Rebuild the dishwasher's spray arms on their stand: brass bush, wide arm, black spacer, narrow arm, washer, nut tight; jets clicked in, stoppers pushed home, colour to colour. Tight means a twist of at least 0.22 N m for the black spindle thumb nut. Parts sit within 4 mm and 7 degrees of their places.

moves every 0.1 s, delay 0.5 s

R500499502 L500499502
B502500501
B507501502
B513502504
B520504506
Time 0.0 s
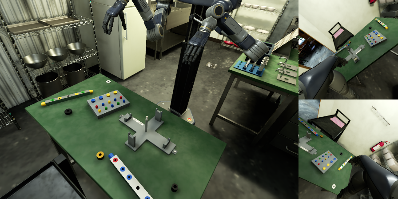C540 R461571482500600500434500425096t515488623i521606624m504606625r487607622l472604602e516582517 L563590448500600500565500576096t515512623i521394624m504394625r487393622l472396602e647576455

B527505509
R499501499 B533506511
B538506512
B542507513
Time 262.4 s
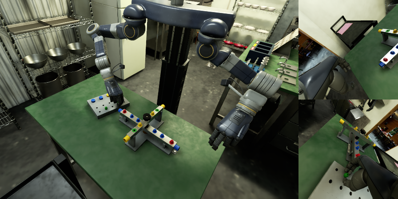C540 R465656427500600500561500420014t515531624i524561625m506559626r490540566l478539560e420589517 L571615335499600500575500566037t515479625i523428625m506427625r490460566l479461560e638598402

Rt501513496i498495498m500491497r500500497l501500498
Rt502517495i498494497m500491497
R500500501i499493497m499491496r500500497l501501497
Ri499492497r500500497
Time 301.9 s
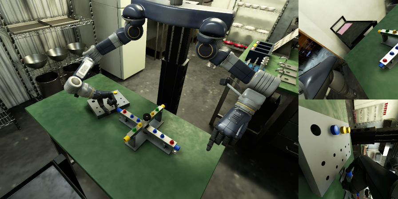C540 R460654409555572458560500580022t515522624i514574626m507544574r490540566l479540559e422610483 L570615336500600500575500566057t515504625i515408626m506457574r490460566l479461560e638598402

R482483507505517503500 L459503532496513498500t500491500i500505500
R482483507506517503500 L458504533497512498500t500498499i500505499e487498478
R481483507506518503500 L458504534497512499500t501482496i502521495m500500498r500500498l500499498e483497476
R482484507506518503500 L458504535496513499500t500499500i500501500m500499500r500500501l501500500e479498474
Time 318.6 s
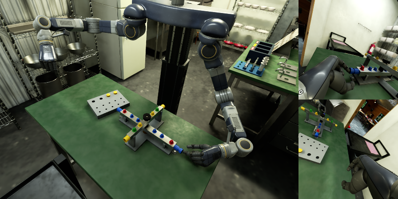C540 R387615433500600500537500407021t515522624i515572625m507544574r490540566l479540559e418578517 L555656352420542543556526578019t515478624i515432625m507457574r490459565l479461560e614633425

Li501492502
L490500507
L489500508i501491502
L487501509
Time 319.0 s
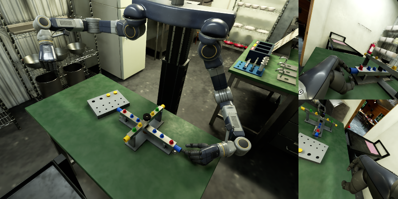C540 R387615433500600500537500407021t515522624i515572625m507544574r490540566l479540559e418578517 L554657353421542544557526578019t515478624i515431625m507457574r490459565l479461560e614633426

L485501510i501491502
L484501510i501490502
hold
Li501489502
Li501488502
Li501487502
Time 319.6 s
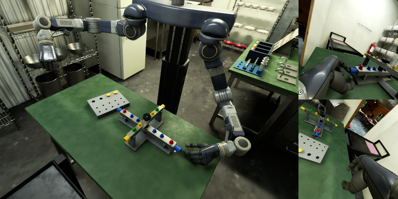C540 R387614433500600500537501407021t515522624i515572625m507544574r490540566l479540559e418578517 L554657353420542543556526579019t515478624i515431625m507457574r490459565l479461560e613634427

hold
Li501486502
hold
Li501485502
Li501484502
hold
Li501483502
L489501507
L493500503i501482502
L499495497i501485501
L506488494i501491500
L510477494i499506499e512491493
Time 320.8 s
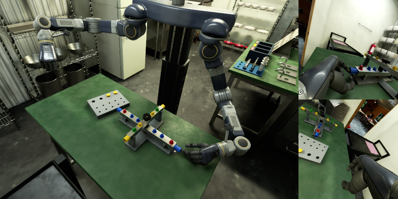C540 R387614433500600500537500407021t515522624i515572625m507544574r490540566l479540559e418578517 L554657353420542542555526579019t515478624i515431625m507457574r490459565l479461560e613634427

L506468498i499513499e511493498
L503471500i500512499e508495500
L501479501i500507499
L500489501i500503500
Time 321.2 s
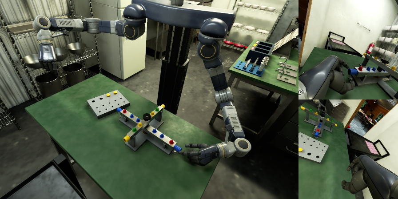C540 R386615434500600500537500407021t515522624i515572625m507544574r490540566l479540559e418578517 L554655352421542545558526577027t515478624i516414627m507457574r490459565l479461560e614633424

hold
Li500501500
hold
B499500501
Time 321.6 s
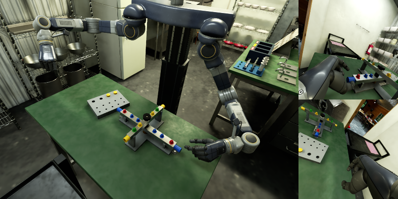C540 R386615434500600500537500407021t515522624i515572625m507544574r490540566l479540559e418578517 L556643351422542546559526577021t515478624i515427625m507457574r490459565l479461560e619630423

B491497508
B478491519
B464485531
B455482539
B453481541
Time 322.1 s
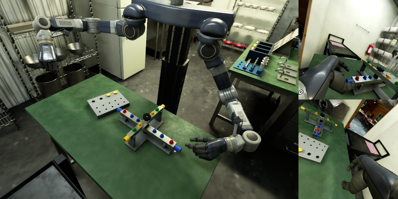C540 R386615434500600500537500407021t515522624i515572625m507544574r490540566l479540559e418578517 L556642351422542545559526577020t515478624i515428625m507457574r490459565l479461560e619630423

B458482537
B468487528
B483493516
hold
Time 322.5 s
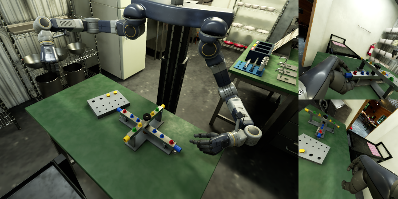C540 R391615434500600501544501410021t515522624i515572625m507544574r490540566l479540559e417578522 L566642364419542540553526581020t515478624i515428625m507457574r490459565l479461560e625630446

hold
hold
hold
hold
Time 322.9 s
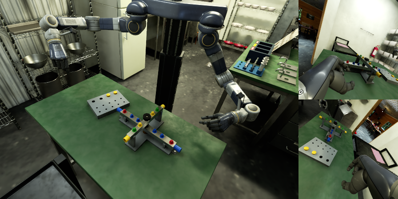C540 R397615440500600500553500415021t515522624i515572625m507544574r490540566l479540559e414578526 L579641388415542531544527586020t515478624i515428625m507457574r490459565l479461560e629630469

hold
hold
hold
hold
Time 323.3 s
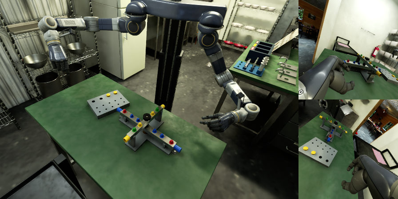C540 R397615437500600501553501415021t515522624i515572625m507544574r490540566l479540559e414578525 L579642386415542531544526586020t515478624i515428625m507457574r490459565l479461560e629630468

hold
R504500502500500499500 L505494499498500496500
R509501503501500498500 L511488497497500492500
R516504503503499495500 L516483493496500488500
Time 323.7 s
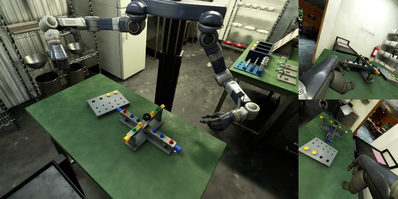C540 R397615439500600500553500415021t515522624i515572625m507544574r490540566l479540559e414578526 L579642387415542531544526586020t515478624i515428625m507457574r490459565l479461560e629630468

R524508503505498492500 L519479491494500485500
R532512503507498490500 L520478490493501483500
R537516504508498489500e501508497 L520478490494501483500e524474489
R541520505508498487500e501510497 L521479490494500483500e523473490
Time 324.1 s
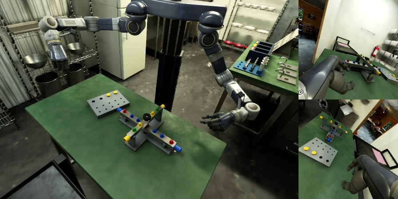C540 R399615438501600500553500415021t515522624i515572625m507544574r490540566l479540559e414578526 L581640386417546530545526585020t515478624i515428625m507457574r490459565l479461560e631628468

R543523505509498486500e502514496 L521481491493500482500e520474491
R543525505509498487500e503518494 L520481491493500483500e517475491
R541527505509498487500e504520493 L520482490493500483500
R538528504508498488500e504520492 L520484490494500483500
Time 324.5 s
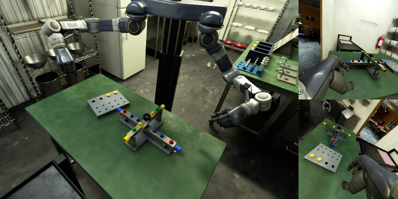C540 R411620440513599509555500416021t515522624i515572625m507544574r490540566l479540559e415582525 L589632381431567526552521583020t515478624i515428625m507457574r490459565l479461560e641618463

R534528504507498490500e504519492 L520486491494500483500
R528525504506498492500e505518493 L520486491493501483500
R521521503505499494500e504513494 L520486491493501483500
R512517502503499496500 L519488492493500483500
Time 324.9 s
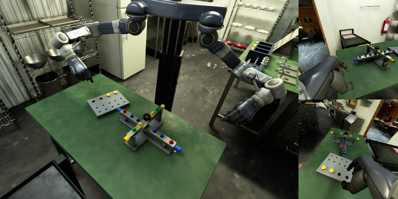C540 R430630442532592523558500418021t515522624i515572625m507544574r490540566l479540559e416589523 L599625376451585518557515581020t515478624i515428625m507457574r490459565l479461560e649606460

R505513502 L517490492494500484500
R502508501 L514492494495500487500
R500505501 L510495496497500491500
L505498499498500496500
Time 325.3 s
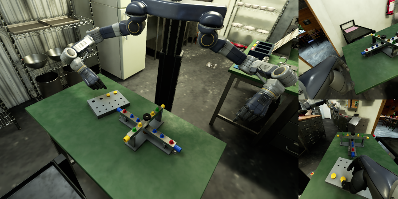C540 R445642444545583534560500420021t515522624i515572625m507544574r490540566l479540559e418597520 L609619371476597509561508579020t515478624i515428625m507457574r490459565l479461560e654596457

hold
L500499501500500500500
L500499501
hold
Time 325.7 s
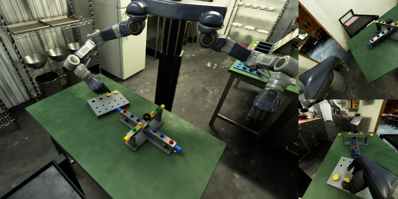C540 R447647444546581536561500421021t515522624i515572625m507544574r490540566l479540559e419599520 L617615367498600501561501579020t515478624i515428625m507457574r490459565l479461560e655590455

hold
hold
hold
R499500502 L499500502
